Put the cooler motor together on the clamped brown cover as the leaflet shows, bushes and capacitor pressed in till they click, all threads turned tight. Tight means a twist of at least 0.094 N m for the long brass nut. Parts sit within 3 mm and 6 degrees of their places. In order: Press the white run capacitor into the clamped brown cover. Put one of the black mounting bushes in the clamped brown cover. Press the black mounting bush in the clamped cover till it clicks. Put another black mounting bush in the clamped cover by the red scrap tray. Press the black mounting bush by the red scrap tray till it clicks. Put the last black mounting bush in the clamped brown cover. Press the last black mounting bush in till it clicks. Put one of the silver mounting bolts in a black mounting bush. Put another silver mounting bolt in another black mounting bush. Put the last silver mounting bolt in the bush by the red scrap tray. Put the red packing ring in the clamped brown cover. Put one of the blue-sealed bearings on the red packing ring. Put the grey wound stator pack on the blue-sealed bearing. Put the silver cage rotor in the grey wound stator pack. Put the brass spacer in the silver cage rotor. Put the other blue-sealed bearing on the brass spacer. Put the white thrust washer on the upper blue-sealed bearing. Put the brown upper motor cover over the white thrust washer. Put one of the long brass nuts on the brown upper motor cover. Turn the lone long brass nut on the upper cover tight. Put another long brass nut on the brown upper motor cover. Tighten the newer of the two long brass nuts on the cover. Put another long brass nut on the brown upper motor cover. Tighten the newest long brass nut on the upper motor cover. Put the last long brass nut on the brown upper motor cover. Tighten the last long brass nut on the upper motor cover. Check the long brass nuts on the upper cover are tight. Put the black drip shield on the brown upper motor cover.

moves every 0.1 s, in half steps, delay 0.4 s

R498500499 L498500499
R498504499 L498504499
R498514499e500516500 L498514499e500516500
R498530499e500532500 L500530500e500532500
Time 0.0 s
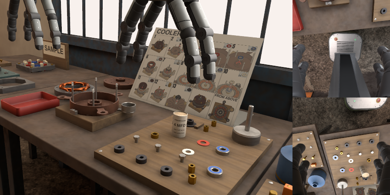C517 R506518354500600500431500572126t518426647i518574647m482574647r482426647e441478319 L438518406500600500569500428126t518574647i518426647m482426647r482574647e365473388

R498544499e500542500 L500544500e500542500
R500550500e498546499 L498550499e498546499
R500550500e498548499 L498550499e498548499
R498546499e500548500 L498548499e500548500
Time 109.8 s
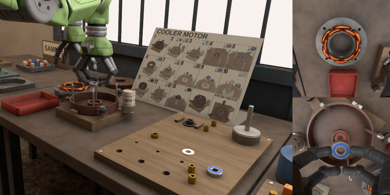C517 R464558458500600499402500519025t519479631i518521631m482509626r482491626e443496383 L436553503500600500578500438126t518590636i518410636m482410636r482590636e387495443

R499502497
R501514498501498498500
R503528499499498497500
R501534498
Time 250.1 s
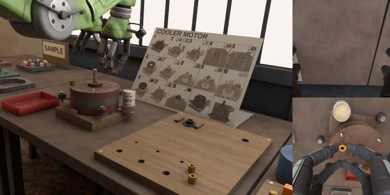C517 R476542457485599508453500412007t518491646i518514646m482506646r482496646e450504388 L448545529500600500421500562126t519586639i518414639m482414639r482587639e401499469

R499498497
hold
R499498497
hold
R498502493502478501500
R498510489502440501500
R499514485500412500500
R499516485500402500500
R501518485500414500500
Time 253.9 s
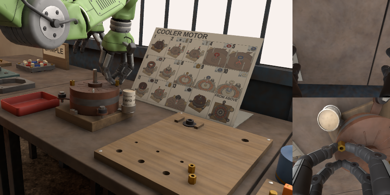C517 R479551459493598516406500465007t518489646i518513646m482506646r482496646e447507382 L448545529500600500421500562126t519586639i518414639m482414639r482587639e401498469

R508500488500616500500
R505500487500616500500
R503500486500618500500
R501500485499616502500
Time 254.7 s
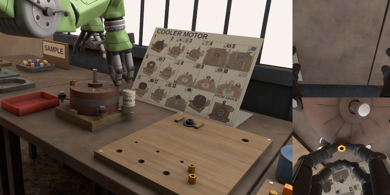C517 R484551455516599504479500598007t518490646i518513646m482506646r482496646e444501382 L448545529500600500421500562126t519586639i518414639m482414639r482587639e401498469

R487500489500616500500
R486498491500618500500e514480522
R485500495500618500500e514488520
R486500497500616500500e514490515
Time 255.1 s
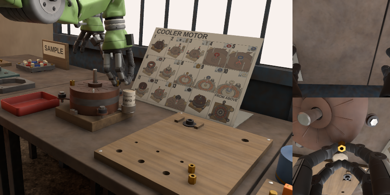C517 R483551452514599491551500586007t518490646i518513646m482506646r482496646e445496385 L448545528500600500421500562126t519586639i518414639m482414639r482587639e401498469

R485498499500616500500e513488511 Le500500500
R487500502500608500500e511492506 Le500504500
R493500502499570502500e508496503
hold
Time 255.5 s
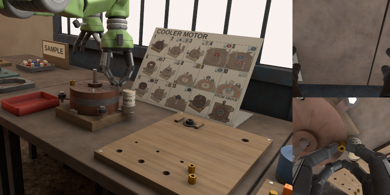C517 R480551450501599483600500507007t518490646i518513646m482506646r482496646e448490390 L448545529500600500421500562126t519586639i518414639m482414639r482587639e401498469

hold
hold
R501498498t500507497i500492497m500491496r500510496
Rt500499500i500499500m500499500r500501500
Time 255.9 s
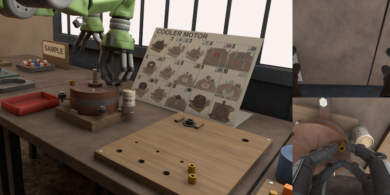C517 R478551451492598484590501457007t518490646i518513646m482506646r482496646e449489391 L448545529500600500421500562126t519586639i518414639m482414639r482587639e401499470

R501496498i500501500m500501500r500499500
R501492498t500499500i500501500m500501500r500499500
R499486497t500499499i500502499m500502499r500498499
R499482496501492498500t500498499i500503499m500502499r500498499
R504488495501450498500t500493500i500507501m500509500r500489500e497510501
R510496495500406500500t500495501i500506501m500509501r500489501
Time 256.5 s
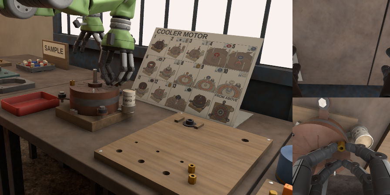C517 R478550451492598484590501456011t518487647i518515646m482508646r482494647e450489391 L448545529500600500421500562126t519586639i518414639m482414639r482587639e401499470

R513500498500388500500i500503501r500491501
R515498501500384500500i500499500
R512500502500382500500m500502500r500498500
R511500506500382500500
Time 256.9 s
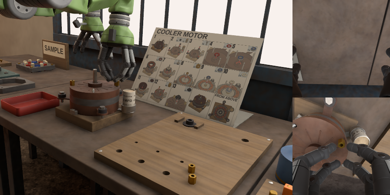C517 R479548450496599483598500480021t518482646i518519646m482513646r482488646e449489390 L448545529500600500421500562126t519586639i518414639m482414639r482587639e401499470

R508498507500382500500
R507498509500382500500
R504500512500384500500
R502500513502384501500
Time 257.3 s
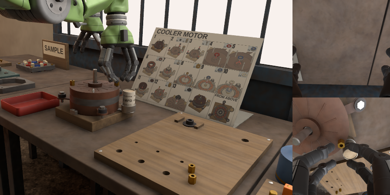C517 R483548452512599488571500571022t518481647i518519646m482519646r482482647e447498388 L448545529500600500421500562126t519586639i518414639m482414639r482587639e401499470

R498498512502382501500
R494498511501382498500
R490500509501382498500
R489500507500382500500
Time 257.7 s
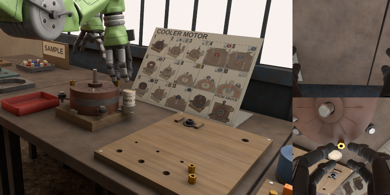C517 R484548454517599499502500600022t518481647i518519646m482519646r482481647e445504386 L448545529500600500421500562126t519586639i518414639m482414639r482587639e401499470

R488498504500382500500
R486498504500382500500
R485500501500382500500
R484500497502382501500
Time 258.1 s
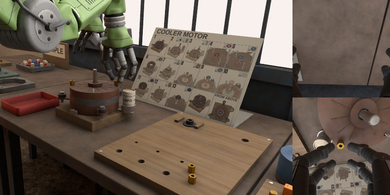C517 R482548457511599513425500566022t518481647i518519646m482519646r482481647e445509382 L448545529500600500421500562126t519586639i518414639m482414639r482587639e401499470

R486498493502382501500
R486498491500382500500
R489498488500384500500
R492502487500382500500e514486520
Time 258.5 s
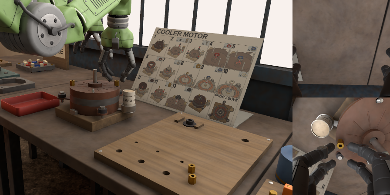C517 R479548459497599517401500484022t518481647i518519646m482519646r482481647e446511383 L448545529500600500421500562126t519586639i518414639m482414639r482587639e401499470

R495510485500384500500
R497518484500392500500
R498514489500432500500
R498504495502476501500
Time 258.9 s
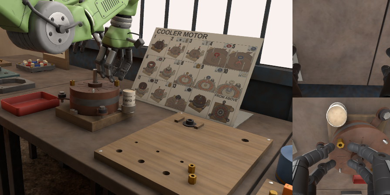C517 R476548456485598509450500414022t518481647i518519646m482519646r482481647e449510386 L448545529500600500421500562126t519586639i518414639m482414639r482587639e401499470

Re499476497
R499498497500500500500
Re498476495
R501498498
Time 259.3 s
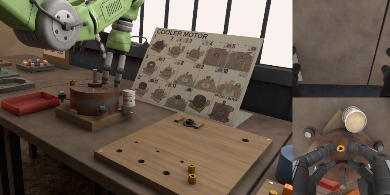C517 R475551454482598498511500401022t518481647i518519646m482519646r482481647e451509390 L448545529500600500421500562126t519586639i518414639m482414639r482587639e401499470

hold
hold
hold
hold
hold
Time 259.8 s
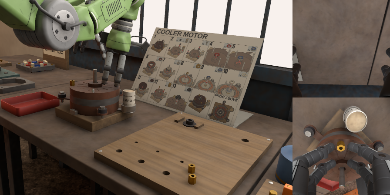C517 R476551454482598498511500401022t518481647i518519646m482519646r482481647e451509390 L448545529500600500421500562126t519586639i518414639m482414639r482587639e401499470

R501500498t500506500i500496500m500495500r500505500
R501502498
Rt500506500i500496500m500495500r500505500
Rt500506500i500496500m500495500r500505500
Rt500501499i500496500m500495500r500505500
Rt500500499i500496500m500495500r500506500
Ri500501500m500495500r500506500
Ri500501500m500495500r500506500
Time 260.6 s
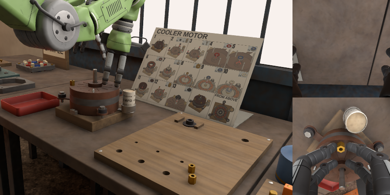C517 R476551454482598498511500401012t518487647i518515646m482514647r482486647e451509390 L448545529500600500421500562126t519586639i518414639m482414639r482587639e401499470

Ri500499500m500497500r500502500
R499498497500508500500t500507497i500491497m500493496r500507496
R499498502501550498500t500512495i500484493m500486492r500514492
R501496509501594498500t500515493i500480491m500482490r500519489
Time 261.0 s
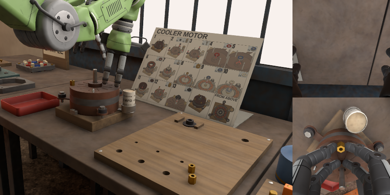C517 R476551454482598498511500401011t518486647i518514647m482509647r482492647e451509390 L448545529500600500421500562126t519586639i518414639m482414639r482587639e401499470

R505496510501614498500
R507496511500618500500
R510496508502618501500
R513496507503620499500
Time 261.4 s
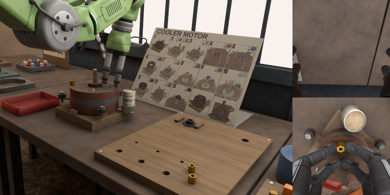C517 R476551455482598501495500400008t518487646i518512646m482506646r482495646e450509389 L448545529500600500421500562126t519586639i518414639m482414639r482587639e401499470

R514496503501618498500
R513496498500618500500
R514496496500618500500
R513496492500618500500
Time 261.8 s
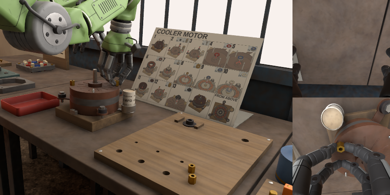C517 R478551458491598515415500448007t518488646i518511646m482506645r482495646e447510383 L448545529500600500421500562126t519586639i518414639m482414639r482587639e401499470

R512496489500618500500
R511496487500618500500
R508496484500618500500
R504496482500618500500
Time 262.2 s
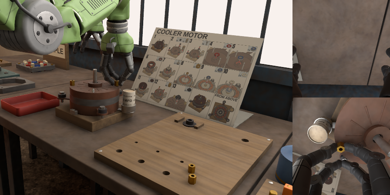C517 R481551459504598517403500523007t518488646i518512646m482506645r482495646e445509381 L448545529500600500421500562126t519586639i518414639m482414639r482587639e401499470

R502496484500618500500
R498496482500618500500
R495496483499618502500
R493498485501618503500
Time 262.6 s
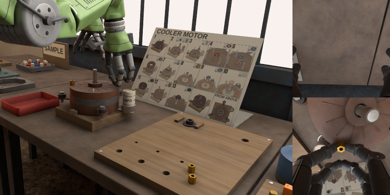C517 R484551456516598507466499594007t518488646i518512646m482506645r482495646e444504382 L448545529500600500421500562126t519586639i518414639m482414639r482587639e401499470

R488496485502620501500
R488496487500620500500
R486496491500620500500
R485496495500618500500e512478513
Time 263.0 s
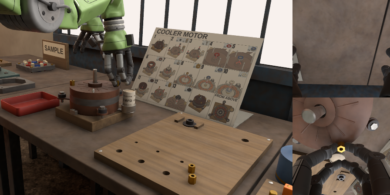C517 R484551452515598491551500586007t518488646i518512646m482506645r482495646e446497387 L448545529500600500421500562126t519586639i518414639m482414639r482587639e401499469

R484496498502618501500e512492508
R485496499502612501500e509498503
R492496499502570501500e506500500
R496496499500524500500e504500501
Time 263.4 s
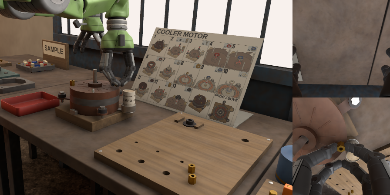C517 R480551450503598483599499515007t518488646i518512646m482506645r482495646e448490390 L448545529500600500421500562126t519586639i518414639m482414639r482587639e401499469

R499496497500504500500
hold
Rt500510496i500485493m500487494r500513493
Rt500503499i500495498m500495498r500505498
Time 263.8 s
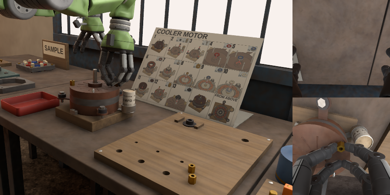C517 R478551451492599485589500454007t518488646i518512646m482506645r482495646e449490390 L448545529500600500421500562126t519586639i518414639m482414639r482587639e401499469

R499494497t500499500i500501500m500501500r500499500
R499492497i500501500m500501500r500499500
R499492497t500499500i500502500m500502500r500499500
R499488497t500498500i500502500m500502500r500498500
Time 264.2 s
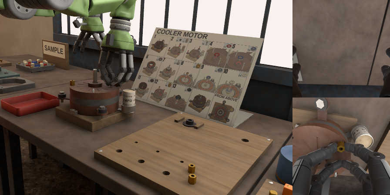C517 R478551451492598485588500453008t518487647i518512646m482506646r482495646e449490390 L448545529500600500421500562126t519586639i518414639m482414639r482587639e401499469

R501484498500492500500t500494500i500505500m500507500r500493500
R506488496500452500500i500505500m500509500r500489500
R510496495500408500500t500497500i500503500m500508501
R512500496500386500500m500505501
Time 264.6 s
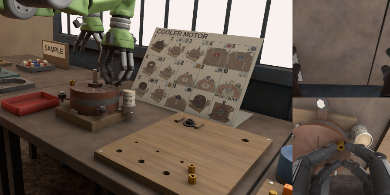C517 R478549451492599485588500453013t518485647i518515647m482509646r482493646e449489390 L448545529500600500421500562126t519586639i518414639m482414639r482587639e401499470

R513498498500382500500
R512498502500382500500
R511500504501382498500m500501500
R510500508501382498500
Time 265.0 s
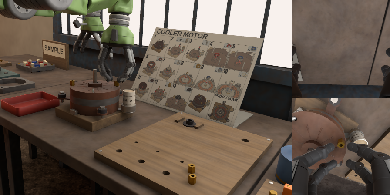C517 R480548450499599483600500497022t518480647i518519647m482517646r482483646e449490391 L448545529500600500421500562126t519586639i518414639m482414639r482587639e401499470

R507500511500382500500
R504500512498380499500
R502498511501382498500
R498498512500382500500
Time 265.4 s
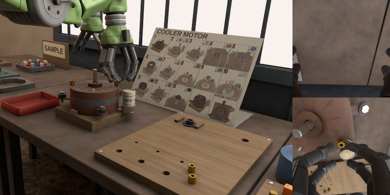C517 R483548452514599491558499582022t518480647i518519647m482519647r482482646e446500387 L448545529500600500421500562126t519586639i518414639m482414639r482587639e401499470

R494500511500382500500
R492500510500382500500
R489498507501380498500
R487498506500380500500
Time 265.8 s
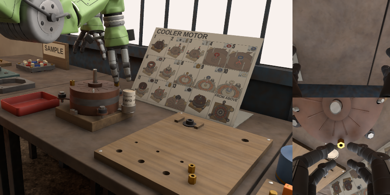C517 R484548455517598505473500596022t518480647i518519647m482519647r482482646e445506383 L448545529500600500421500562126t519586639i518414639m482414639r482587639e401499470

R486500504500382500500
R485498501500382500500
R484498497501382498500
R487498495501382498500
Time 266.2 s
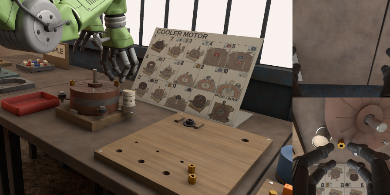C517 R481548458507598516408500540022t518480647i518519647m482519647r482482646e445510381 L448545529500600500421500562126t519586639i518414639m482414639r482587639e401499470

R486500491500382500500
R489498488500382500500
R492502487500382500500
R495510485500382500500e510482520 Le502502501
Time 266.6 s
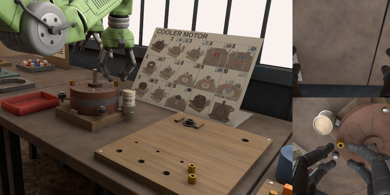C517 R478548458494598517406501465022t518480647i518519647m482519647r482482646e447510383 L448545529500600500421500562126t519586639i518414639m482414639r482587639e401499470

R495518483500390500500
R496514488500432500500
R499504496501476498500
hold
